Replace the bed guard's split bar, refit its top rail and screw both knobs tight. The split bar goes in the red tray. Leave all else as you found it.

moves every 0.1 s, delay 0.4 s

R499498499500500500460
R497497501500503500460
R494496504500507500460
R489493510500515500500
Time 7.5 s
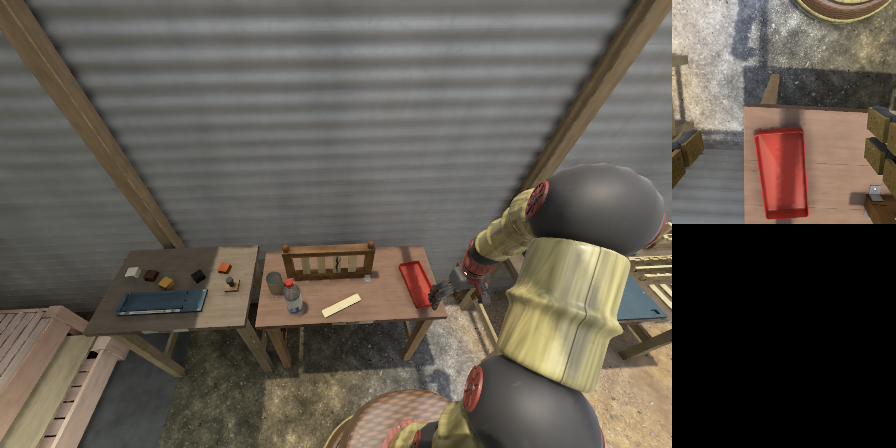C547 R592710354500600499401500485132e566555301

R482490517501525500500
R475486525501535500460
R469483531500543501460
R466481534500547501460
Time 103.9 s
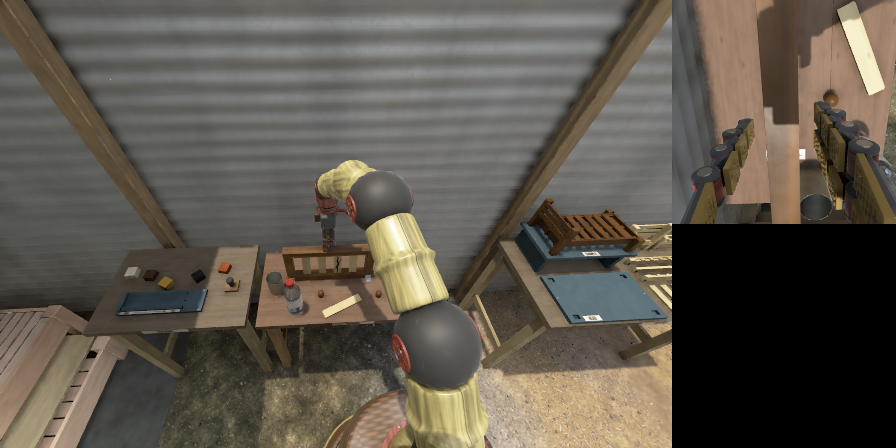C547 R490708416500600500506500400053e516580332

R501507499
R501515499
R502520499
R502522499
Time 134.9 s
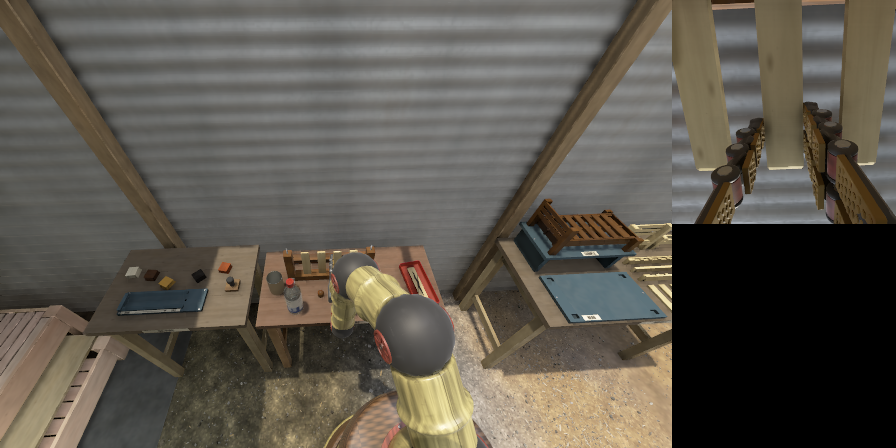C547 R498737415494499600400500494032e508635332

hold
hold
hold
R501497499
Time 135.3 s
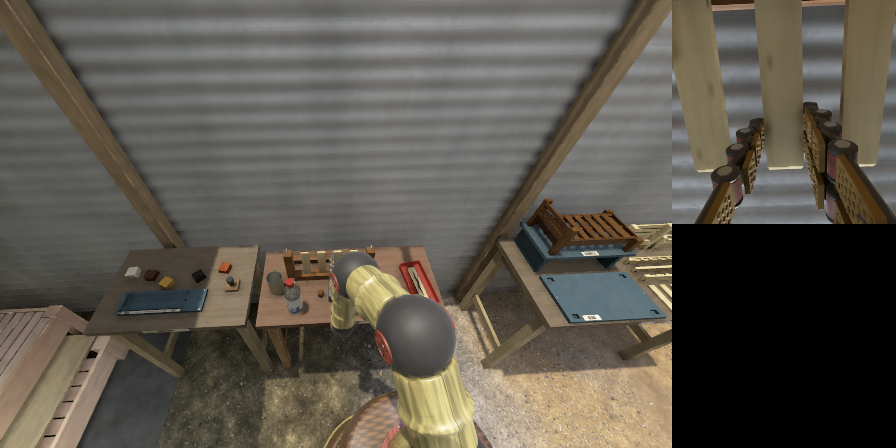C547 R498737415494500600400500494032e508634331

hold
hold
hold
hold
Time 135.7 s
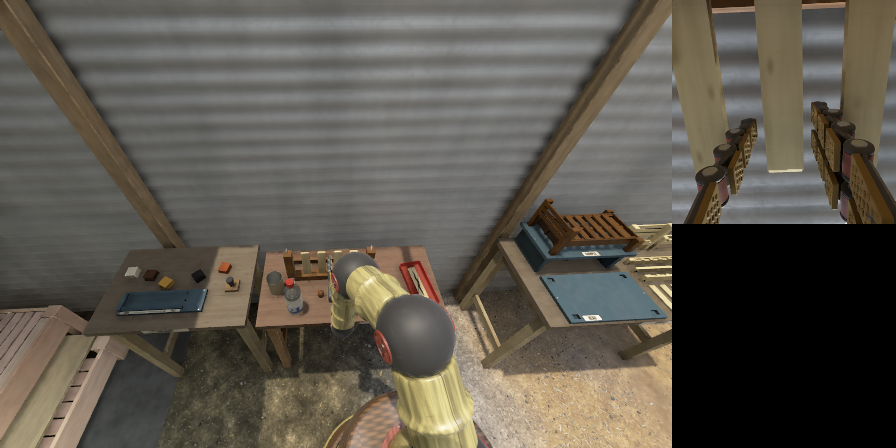C547 R499738414494500600400500494052e509634330

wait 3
R501497494
R502495488
R502492478498499500500
R502487472496498500500
R502478476488495499500
R501470484480492498500
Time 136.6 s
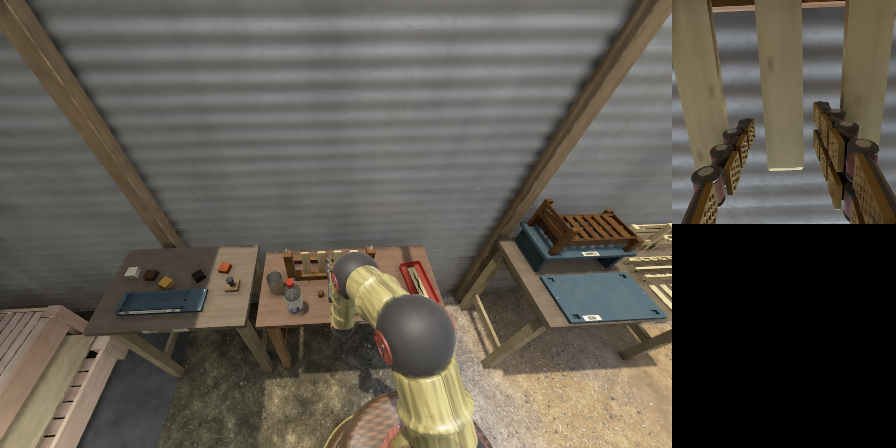C547 R499737413494500600400500494053e509634330

R501463493475490496500
R500464497471489494500
R498465503469490492500
R496467509468491490500
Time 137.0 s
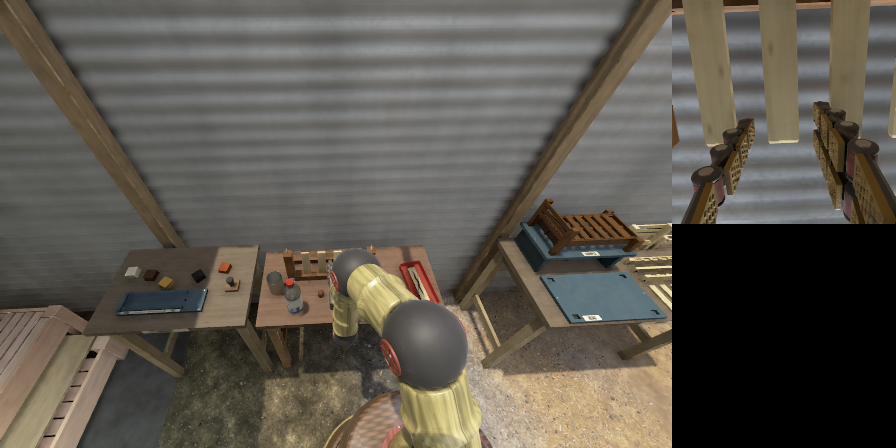C547 R499733403490509599400500490053e510623327

R495471514469492488500
R495475518470494488500
R495481515476495490500
R497487512485495493500
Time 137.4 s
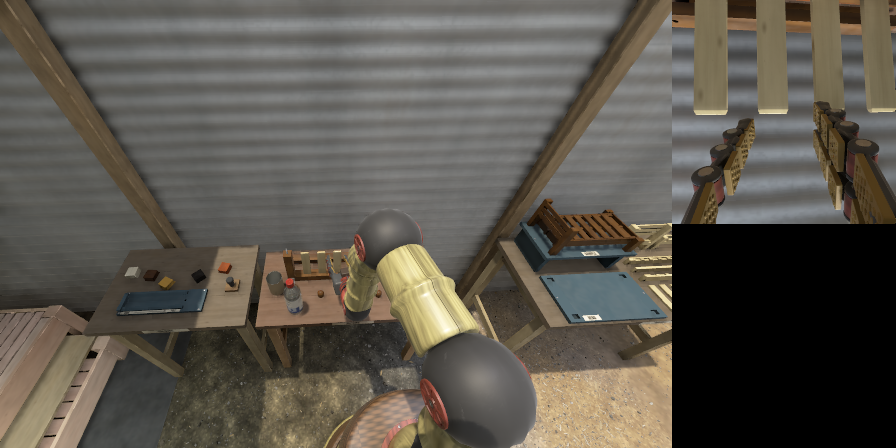C547 R498719402479547586403501476053e520586319

R498492507490495494500
R500493508493496495500
R500492508493496495500
R498495506493495496500
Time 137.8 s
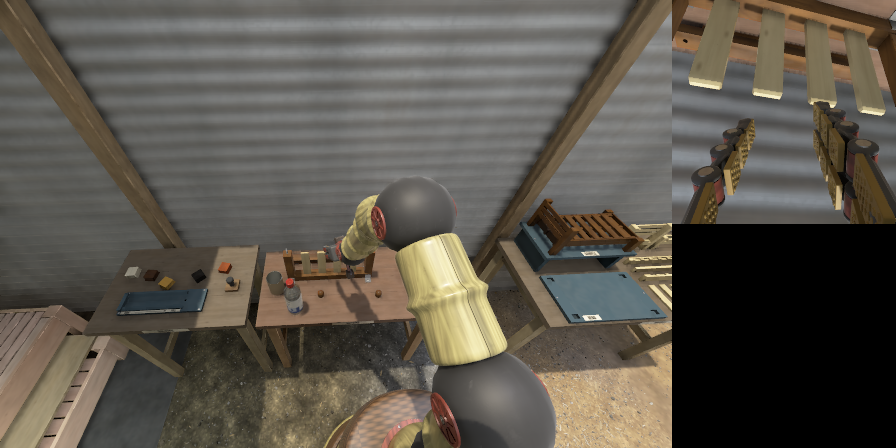C547 R496710409483579559406505466053e524567313

R496494507493495496500
R497495513490488492500
R496493524487477487500
R494496530486468485500
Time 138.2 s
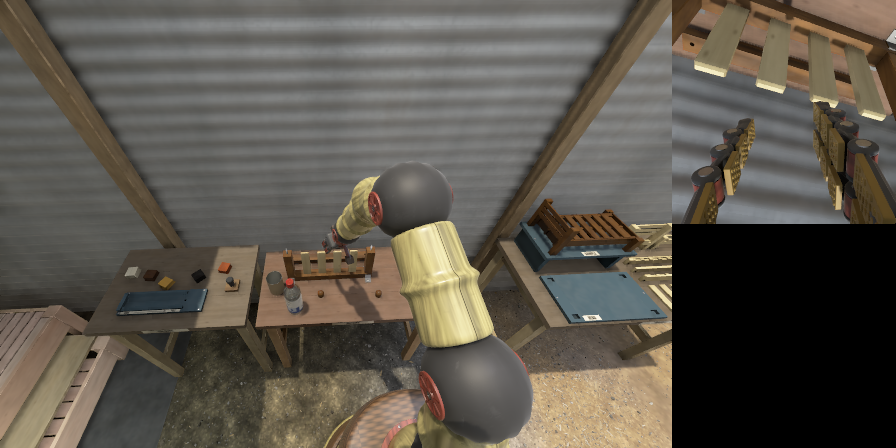C547 R495708412486586549409508460053e522564317

R494500530489464486500
R495502528491462488500
R496501527491461490500
R496506526491462492500
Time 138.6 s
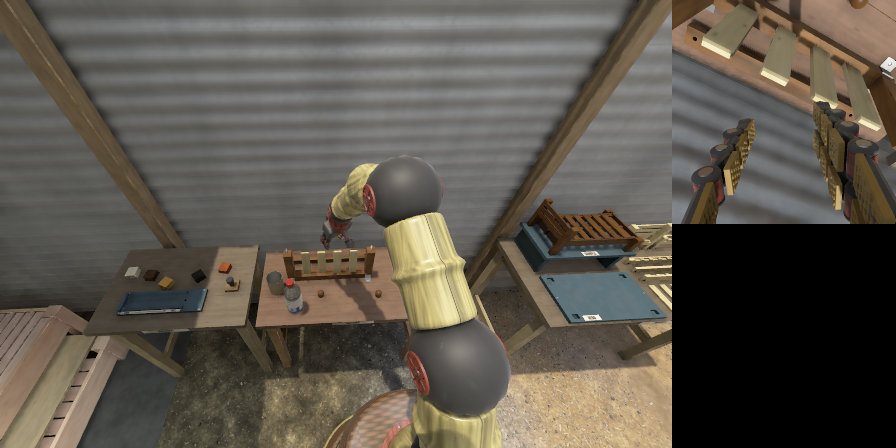C547 R493706418490594532420512441053e521567324

R496515524491465494500
R497529518493473496500
R499541511496483498500
R500550504499492500500
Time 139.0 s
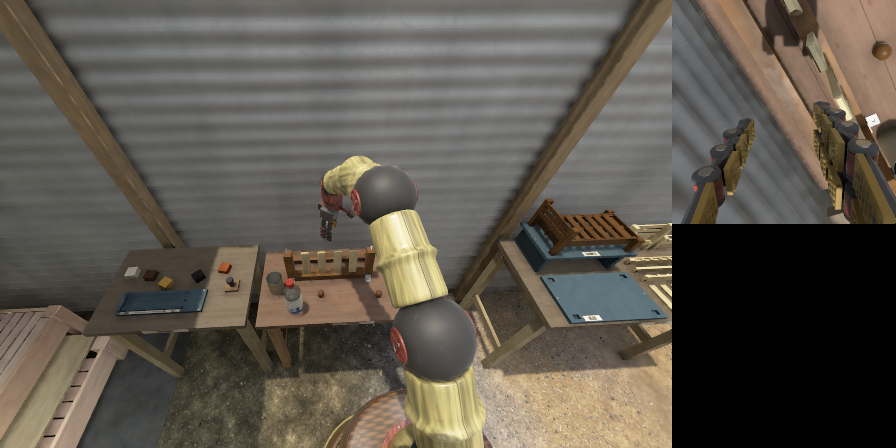C547 R491706430496599512465510407053e518581336

R501552500
R501551498
R501550499
R501543499
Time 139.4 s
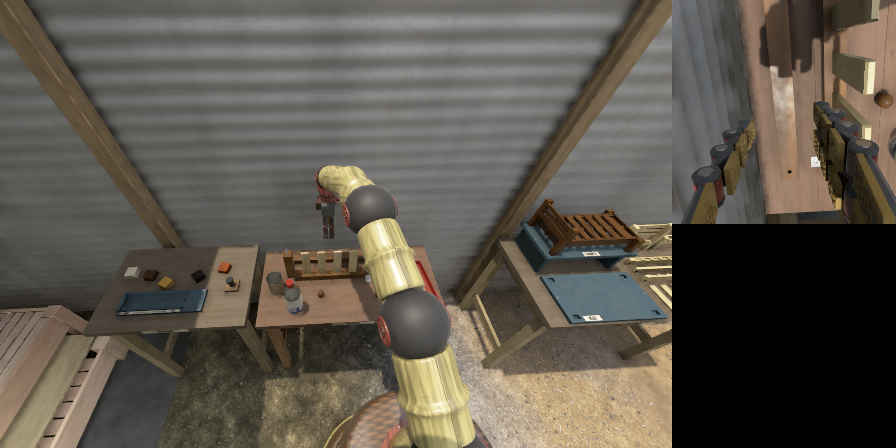C547 R489718438500600499504499400053e515601347

R501534499
R501522499
R501513499
R501505498
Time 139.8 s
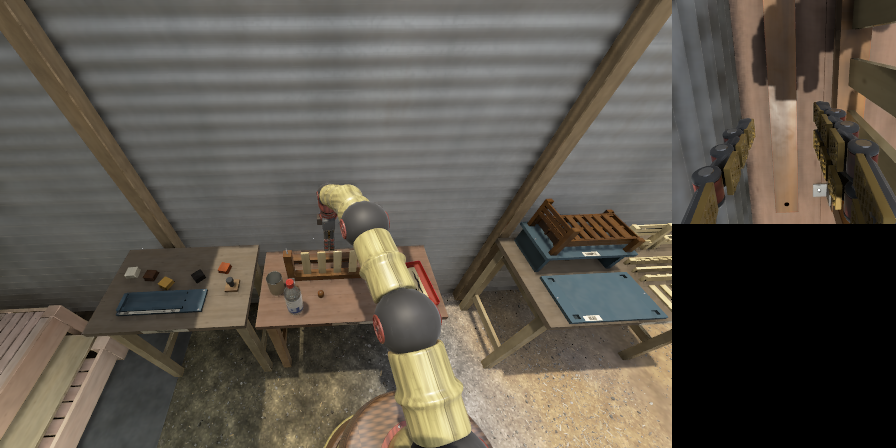C547 R489740439500600499506499400053e513616352

Re497505508
R501498499
hold
hold
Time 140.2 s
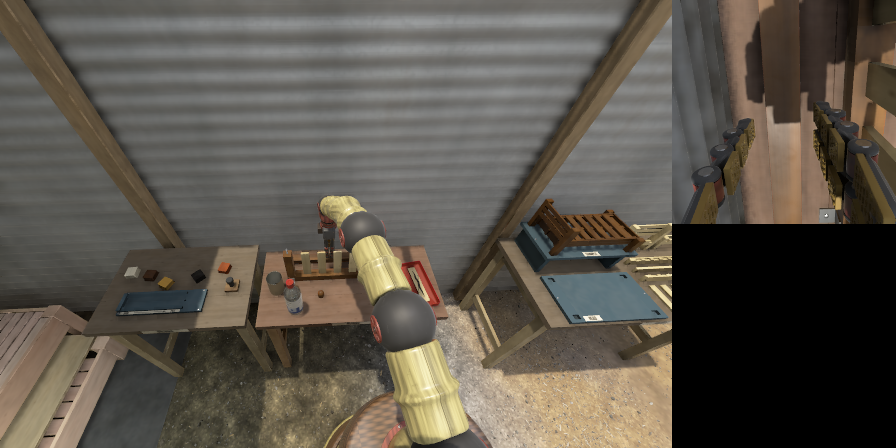C547 R489752439500600500506500400053e513625353

R501501499
R501504499
R501511498
R501518499
